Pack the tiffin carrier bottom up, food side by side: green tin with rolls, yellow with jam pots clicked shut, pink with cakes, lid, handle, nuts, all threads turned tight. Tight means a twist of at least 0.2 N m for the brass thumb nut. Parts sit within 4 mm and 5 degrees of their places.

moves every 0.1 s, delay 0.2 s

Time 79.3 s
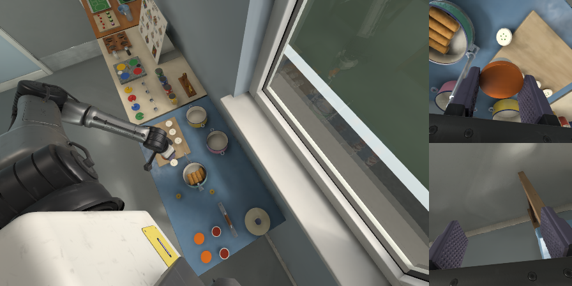C569 R439712139500600500469500595093e509635110 L449696318500600500423500563050e382603322 E546569

L517500554501508500500
L516500554500509500500
L516499553500509500500
L517499553501508500500
L517500553501508500500
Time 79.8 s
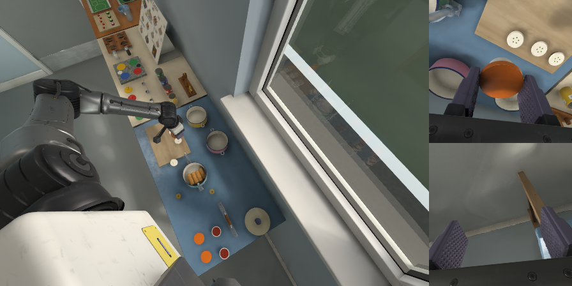C569 R439712139500600500469500595093e509635110 L457696346500600500433500575050e391607327 E546569

L517500553500509500500
L516500554500509500500
L516500552501508500500
L514500546501507500500
L511500536501506500500
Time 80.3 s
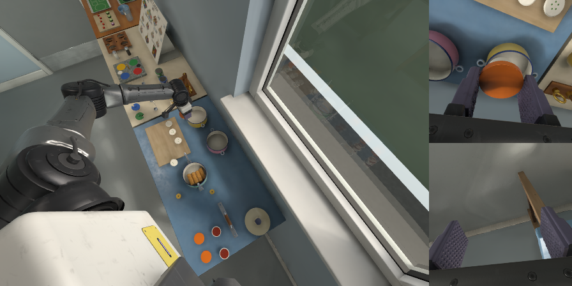C569 R439712139500600500469500595093e509635110 L466696374500600499445501584050e406614331 E546569

L506500521
L502500507
hold
hold
hold
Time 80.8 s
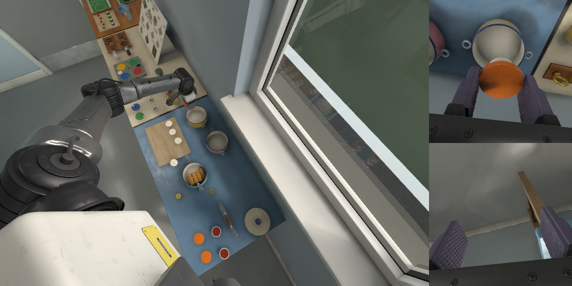C568 R439712139500600500469500595093e509635110 L470696383500600500450500586050e414616333 E546569

hold
R500502500 L500502500
R500507500e500508500 L500507500e500504502
R500515500e500516500 L500515500e500513503
R500523500e500522500 L500522500e500521501
R500527500e499523501 L500527500e503525499
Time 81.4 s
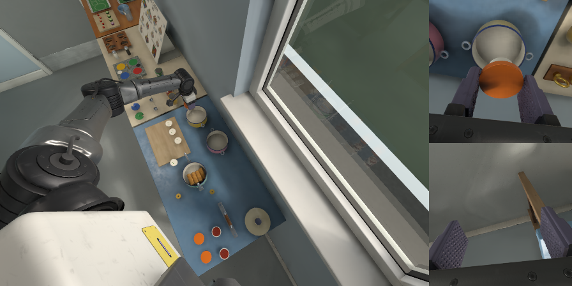C568 R439713139500600500469500595093e509635110 L470698383500600500450500586050e415616334 E546569

R500525500e499523501 L500526500e502523500
R500523500e500522500 L500523500e501522500
R500521500e500521500 L500520501e500521500
R500520500e500521500 L500520500e500521500
R500520500e500521500 L500520500e500521500
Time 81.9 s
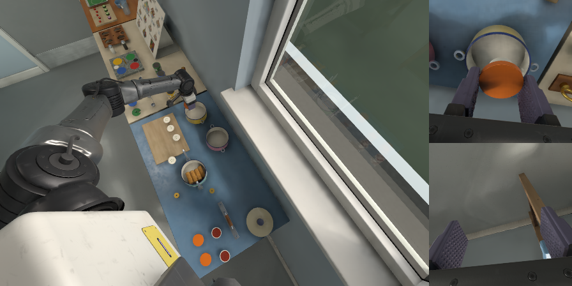C569 R441716141500600500468500595093e511637113 L468700386500600500449500586050e414618335 E546569

R500520500e500521500 L500520500e500520500
R500518500e501520499 L500517500e499519501
R500511500e501516497 L500511500e497514502
hold
R500500500
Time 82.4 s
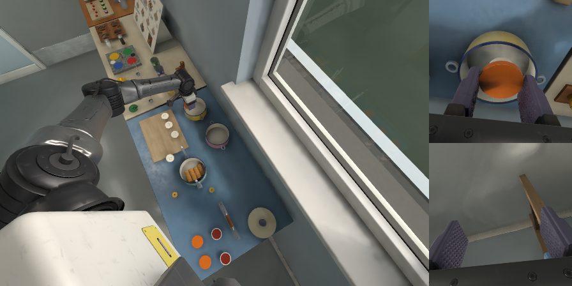C569 R436716139500600500468500595093e506638111 L464701383500600500449500586050e410618333 E546569

L500499500
hold
hold
hold
L499511500
L499522500
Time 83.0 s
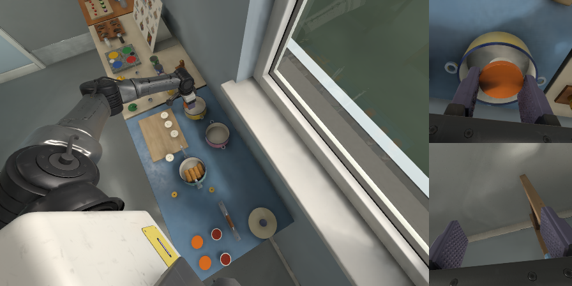C568 R441710141500600500468500595093e511633112 L469694385500600500449500586050e414613335 E546569

L500528499
L500526499
L500521500
L500516500
L500509501
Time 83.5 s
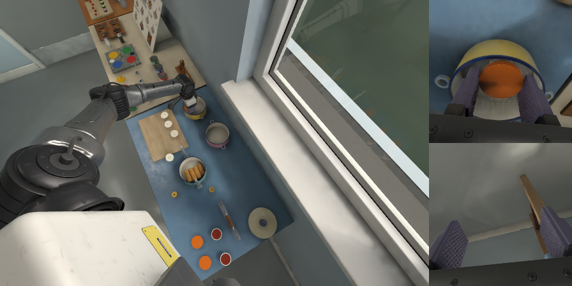C568 R441710141500600500468500595093e510633112 L469705385500600500449500586050e420619333 E546569

L500504500500500500510
L500501501500500500504
hold
hold
L500502499
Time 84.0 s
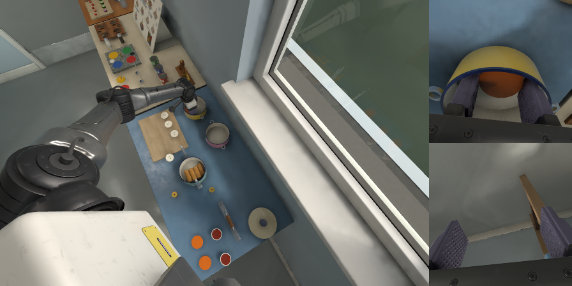C568 R441710141500600500468500595093e510633112 L469708385500600500449500586059e422620333 E546569

hold
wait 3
L500483499
L498465496500500500512
L488462485500501500500
L479474469499502500500
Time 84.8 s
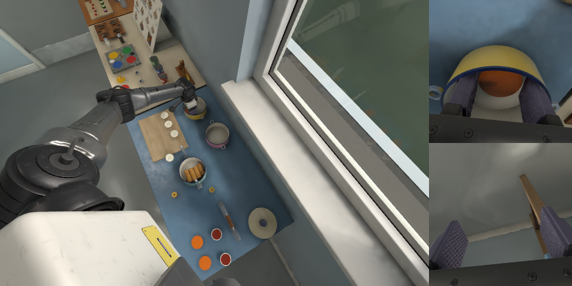C568 R441710141500600500468500595093e510633112 L469706385500600500449500586054e421619333 E546569

L472487456499503500500
L470495452499503500500
L469499452500503500500
L469500452
L469500450499502500500
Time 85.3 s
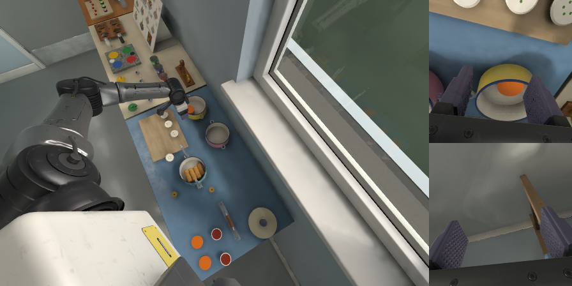C568 R441710141500600500468500595093e511633112 L459694369500600500452500588066e399607332 E546569

L470500450499503500500
L475501449499503500500
L480502447499503500500
L488503444499503500500
L495503444500503500500
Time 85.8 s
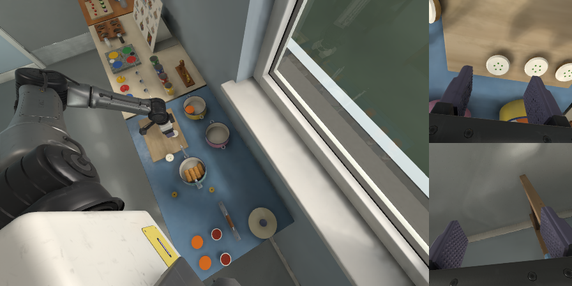C568 R440710141500600500468500595093e510633112 L443695341500600500457500590066e383593328 E546569

L504504444500503500500
L510504445499503500500
L516505446499503500500e503527488
L520505446500503500500e506533486
L522505447500503500500
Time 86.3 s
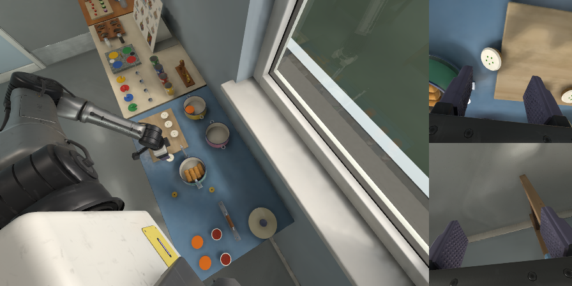C568 R441710141500600500468500595093e511633112 L443696312500600500462500592066e381600323 E546569

L522505447500503500500
L521505448500503500500
L521505447
L521505447500502500500
L521505447500503500500
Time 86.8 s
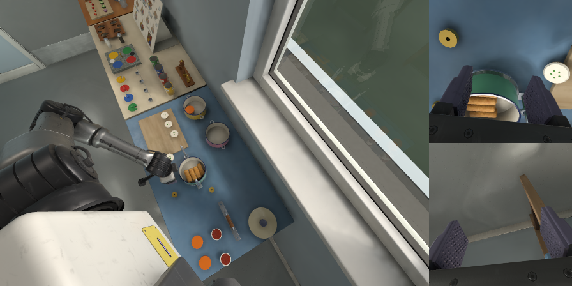C568 R441710141500600500468500595093e510633112 L454699285500600500467500594066e386620311 E546569

L521505448500503500500
L521505448499503500488
L521505447499503500500
L521505447500503500500
L521505447500502500500e526527462
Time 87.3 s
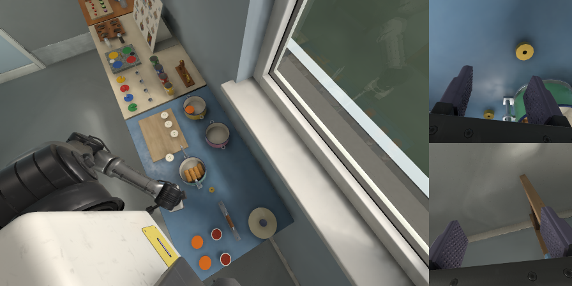C568 R441710141500600500468500595093e510633112 L465702258500600500471500596065e395639292 E546569

L521505448500502500500
L522505449500503500500
L521504448500503500512
L518504454500502500500
L514503464500502500500
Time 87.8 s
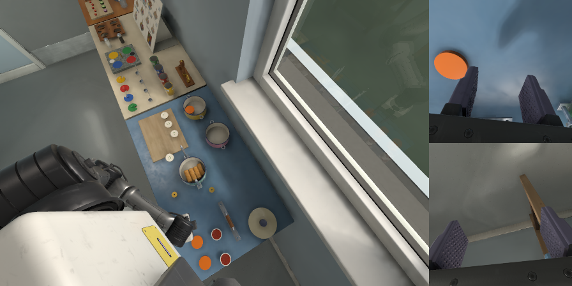C568 R441710141500600500468500595093e510633112 L476704230500600500476500597054e408651271 E546569

L508502481
L502500493
hold
hold
hold
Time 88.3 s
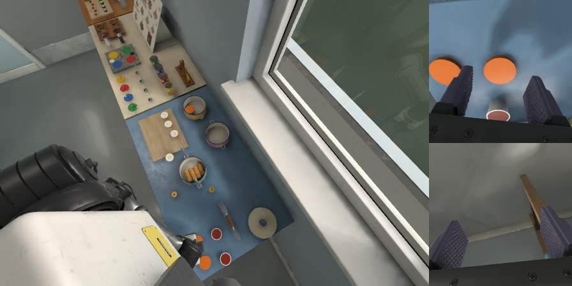C568 R441710141500600500468500595093e510633112 L481705218500600500478500598066e413654263 E546569

hold
L504514502
L506526502e509503503
L506528502
L503522501
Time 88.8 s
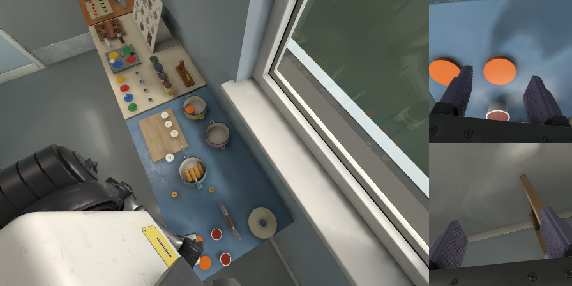C568 R440710141500600500468500595093e510633112 L482709218500600500478500598066e415654264 E546569

L501513501
hold
hold
L500500500500500500460
L499500500500500500460
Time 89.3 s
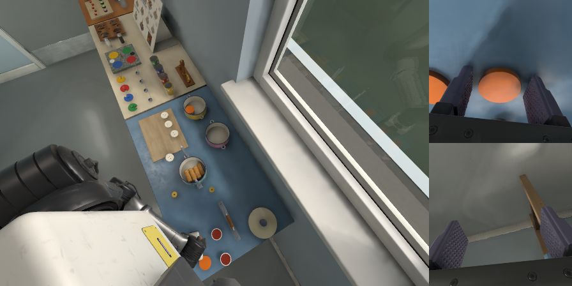C568 R441710141500600500468500595093e511633112 L483717219500600500478500598066e417655264 E546569

L500500500500500500460
hold
L500500500500500500460
L500500500500500500460
L500500500500500500490
L500500500500500500490
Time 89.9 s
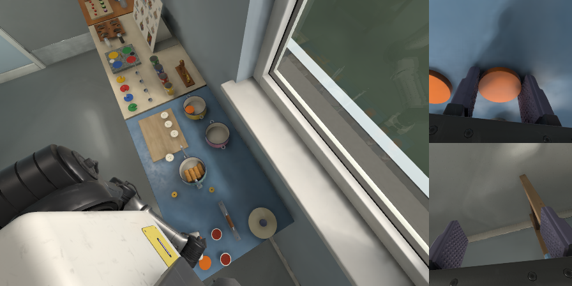C568 R441710141500600500468500595093e510633112 L483717219500600500478500598051e417655264 E546569

L500500500500500500490
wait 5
L501484500
L505469502
L519469507499500502500
L534479512499500504500
L544486515499500505500e541508501
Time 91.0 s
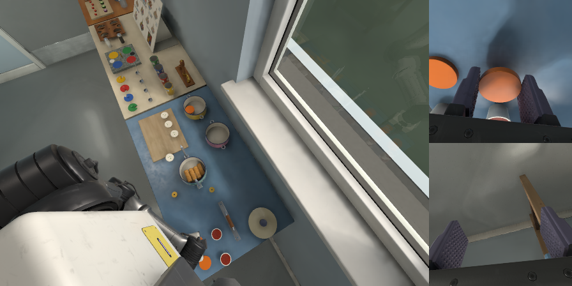C568 R440710141500600500468500595093e511633112 L485707220499600499478500598050e418655264 E546569

L545491516499500506500
L538495515499500505500
L530496511499500504500
L516498506
L506499502
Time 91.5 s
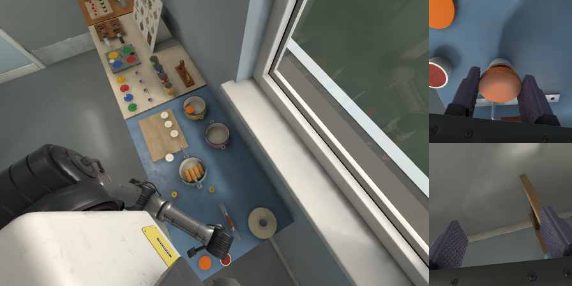C568 R441710141500600500468500595093e510633112 L506703227490599497478500598050e437658264 E546569

hold
hold
L500500500
hold
L499503500499500502500
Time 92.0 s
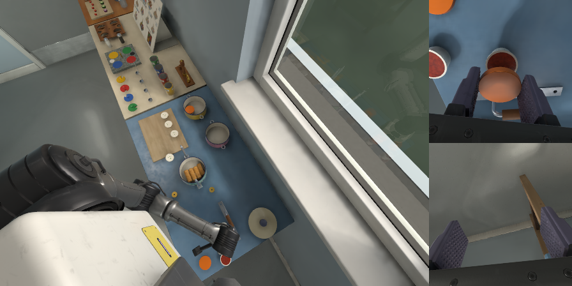C568 R441710141500600500468500595093e511633112 L507703227490599497478500598050e438658264 E546569

L497509499499500505500
L496512499499500507500
L496511500499500507500
L497508500499500505500
L498507500499500502500
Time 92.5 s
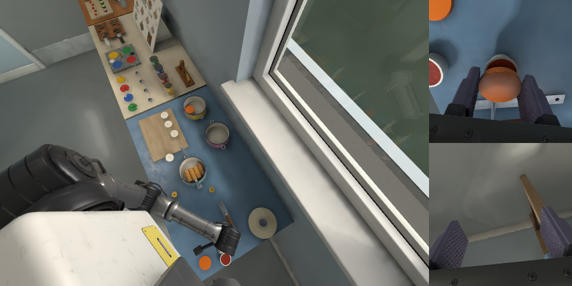C568 R441710141500600500468500595093e510633112 L506706227483598496478500597050e439658263 E546569

L497506499
L494503499
L493501499501500497500
L495502499502500491500
L497504499503500487500
